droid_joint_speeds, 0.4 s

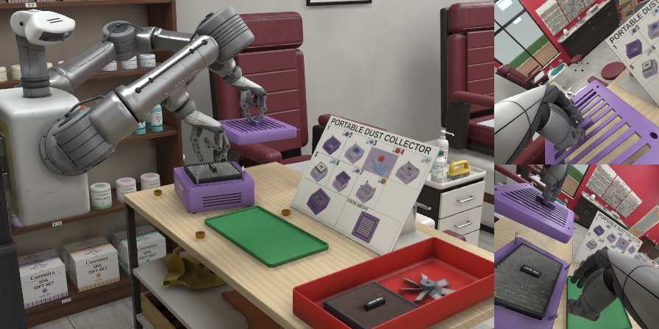R joints 120 37 -99 112 -98 81 -57, 513 -10 172, 1 1 -100, 91 -41 0, 29, tips 15 28 134, 26 73 135, 7 73 135, -11 43 71. L joints 105 51 -95 76 -90 54 -139, 747 107 228, 1 1 -100, -98 18 -1, 6, tips 16 -38 134, 25 -61 135, 7 -60 135, -11 -47 60. Torso joints 645. Base. Camera -277 -1427 669, 52 80 -31, 84 -55 -1

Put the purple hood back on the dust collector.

[0.12, 0.40, -0.07, 0.60, 0.15, 0.14, 0.48, 0.72, 0.000, 0.000, 0.000, 0.000, 0.000, 0.000, 0.000, 0.000, 0.000, 0.000, 0.000, 0.000, 0.11, 0.33, -0.11, 0.86, -0.25, -0.09, 0.46, 1.00, 0.000, 0.000, 0.000, 0.003, -0.001, 0.002, 0.000, 0.000, 0.000, 0.000, 0.000, 0.000, 0.001, 0.000, 0.000, 0.000]
